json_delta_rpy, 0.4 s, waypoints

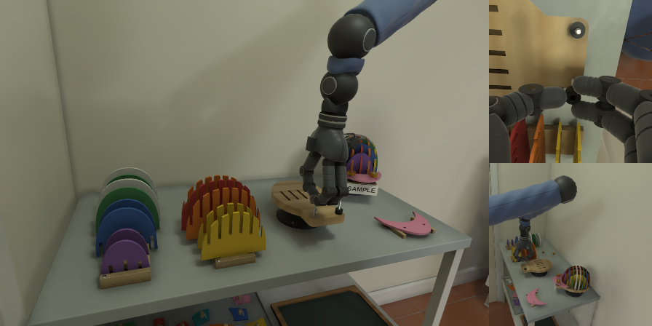R 572 78 916, 1 6 -100, -100 9 0, 5, tips 0 -16 158, 15 12 160, -15 12 160. Camera 59 504 1216, 86 -39 -32, -40 -92 5

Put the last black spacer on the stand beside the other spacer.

{"arm": {"position": {"x": -0.7, "y": 1.5, "z": -1.3}, "rotation": {"roll": 0.2, "pitch": 0.2, "yaw": 0.1}, "grip": 0.00, "thumb": {"thumb_x": 0.0, "thumb_y": 2.4, "thumb_z": -1.4}, "index": {"index_x": 0.0, "index_y": -1.5, "index_z": -0.6}, "middle": {"middle_x": 0.0, "middle_y": -1.1, "middle_z": -0.6}}}
